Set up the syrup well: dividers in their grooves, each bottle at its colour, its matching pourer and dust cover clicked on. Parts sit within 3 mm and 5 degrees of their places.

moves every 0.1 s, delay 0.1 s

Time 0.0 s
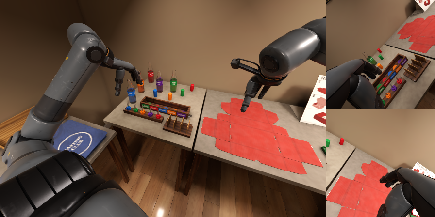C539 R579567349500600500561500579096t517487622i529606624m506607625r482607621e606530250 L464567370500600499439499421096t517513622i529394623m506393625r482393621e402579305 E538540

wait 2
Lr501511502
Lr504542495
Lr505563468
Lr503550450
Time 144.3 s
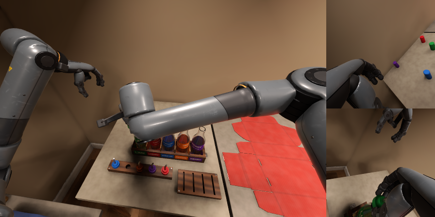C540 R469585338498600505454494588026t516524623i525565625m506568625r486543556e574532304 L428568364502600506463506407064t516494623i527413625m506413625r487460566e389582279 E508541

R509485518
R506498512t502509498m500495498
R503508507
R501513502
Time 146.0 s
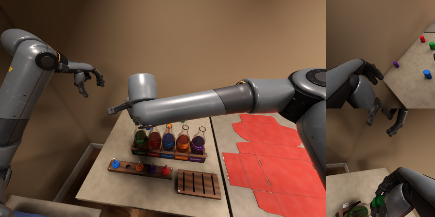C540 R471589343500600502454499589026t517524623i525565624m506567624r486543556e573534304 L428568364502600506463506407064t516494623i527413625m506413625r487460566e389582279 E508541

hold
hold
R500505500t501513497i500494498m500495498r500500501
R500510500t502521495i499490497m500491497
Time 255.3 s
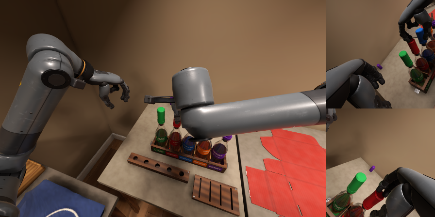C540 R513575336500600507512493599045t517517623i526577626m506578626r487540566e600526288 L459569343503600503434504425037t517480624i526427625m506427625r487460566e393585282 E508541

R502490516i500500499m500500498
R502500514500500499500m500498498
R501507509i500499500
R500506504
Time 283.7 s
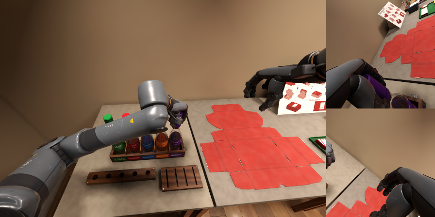C541 R573557332499600506488494599046t516516624i526578625m506578624r487540566e624523228 L515594340504600504434506425025t516476624i525435625m506434624r486457556e418589302 E508541

L502501499
L502501499
L502501499t503479494i499512496m500509497
L501501499t501493499i500504499m500503499
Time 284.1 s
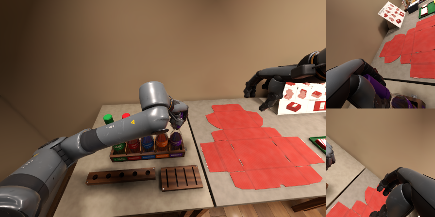C541 R573557332499600506488494599046t516516624i526578625m506578624r487540566e624523228 L516595340504600505434506425025t516476624i525435625m506434624r486457556e419589302 E508541

L500502499t500501500i500499500m500499500
Lt500501500i500499500m500499500
Lt500501500i500498500m500498500
Lt500502500i500498500m500498500
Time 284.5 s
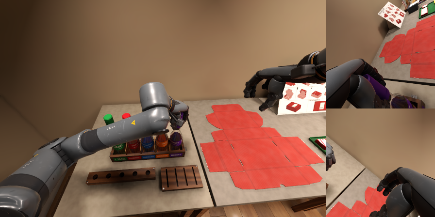C540 R573556332499600506488494599046t516516624i526578625m506578624r487540566e624523229 L516595340504600505434506425029t515478624i525433625m506432625r486457556e419589302 E508541

Lt501505500i501494500m500495500r500501502
Lt501508499i501489499m500489499r500501505
Lt501505500m500491500r500502506
Li500495499m500496500r500502506
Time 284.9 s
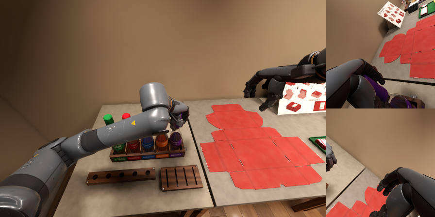C540 R573556332499600506488494599046t516516624i526578625m506578624r487540566e624523229 L516596340504600504434506425046t516485623i526423625m506422624r487459561e419589302 E508541

L500497500i500499500r500501505
L500489500t500499500r500500504
L500480500
L500472500
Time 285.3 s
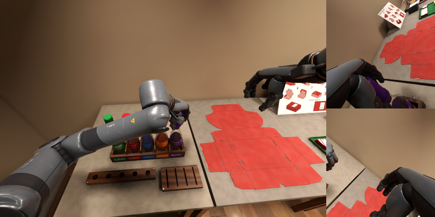C540 R573556332499600506488494599046t516516624i526578625m506578624r487540566e624523228 L516591340504600504434506425046t517484624i526422625m506422625r487460566e420588303 E508541

L500467499
L501468499
L498470500t500504500i500496500m500496500
L489475501t500510500i501491500m500491500
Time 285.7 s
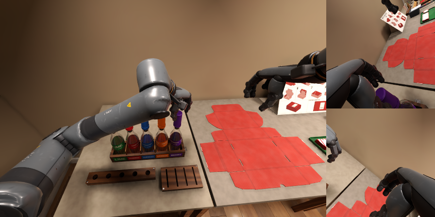C540 R573557332499600506488494599046t516516624i526578625m506578624r487540566e624523229 L516577340504600505434506425047t517485624i526421625m506421625r487460566e423582309 E508541

L477481502500498500500t500515500i501486500m500486500
L464483504500497500500t500517500i502484500m500484500
L455484505t500513500i501487500m500487500
L451486505500498500500
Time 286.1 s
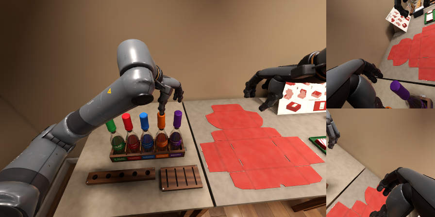C540 R573557332499600506488494599046t516516624i526578625m506578624r487540566e624523229 L504570342504600505436506423081t516502624i528405625m506405625r487460566e418580307 E508541

L450488505500497500500
L451489505499497500500
L451490505499497501500e467492478
L450490505500497501500e465490475
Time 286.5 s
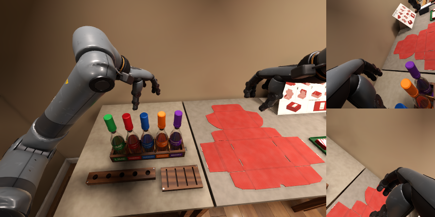C540 R573557332499600506488494599046t516516624i526578625m506578624r487540566e624523228 L480564344504600504440506420090t516507624i528400625m506400625r487460566e402580296 E508541

L450492505
L453495505500498500500
L461499505500497501500
L474505503
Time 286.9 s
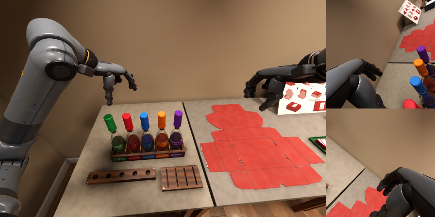C540 R573556332499600506488494599046t516516624i526578625m506578624r487540566e624523229 L459562346504600505443507418090t516506624i528400625m506400625r487460566e394580286 E508541

L486507502
L495504501500499500500
hold
hold
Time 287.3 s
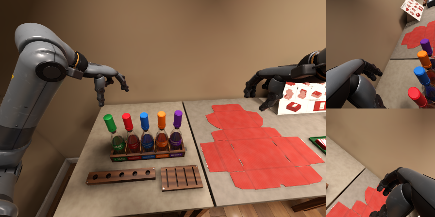C540 R573556332499600506488494599046t516516624i526578625m506578624r487540566e624523229 L455564347504600505444506418090t516506624i528400625m506400625r487460566e392582283 E508541

hold
hold
hold
hold
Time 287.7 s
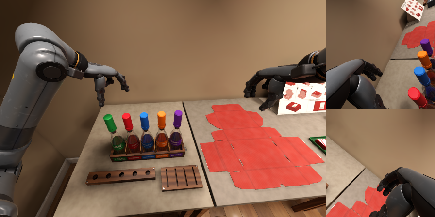C540 R573556332499600506488494599046t516516624i526578625m506578624r487540566e624523229 L455564347504600505444506418090t516506624i528400625m506400625r487460566e392582284 E508541

hold
hold
hold
hold
